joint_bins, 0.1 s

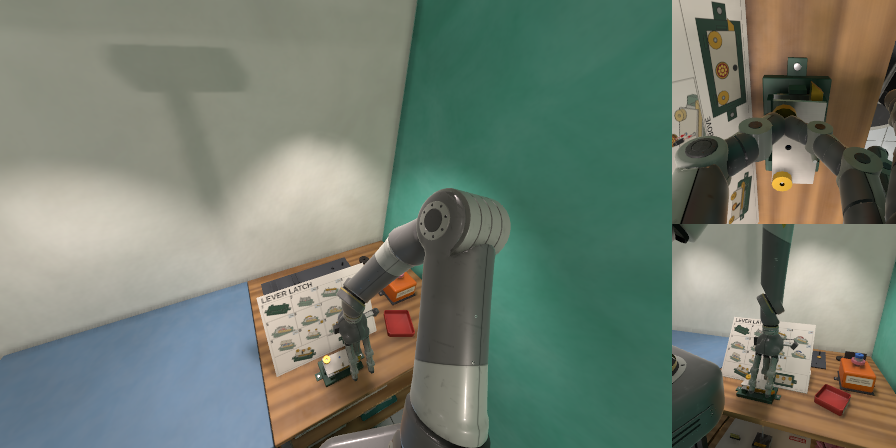R joints 27 33 34 133 -53 30 -157, 445 26 90, 0 0 -100, -97 -24 0, 0, tips 0 -10 175, 30 96 176, 0 8 176, -30 95 176. Torso joints 818. Base. Camera 28 143 906, 82 -13 -56, -15 -99 0

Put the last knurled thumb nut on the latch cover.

128 128 128 128 128 128 128 0 128 121 130 128 138 122 128 136 132 128 136 124 128 128 128 128
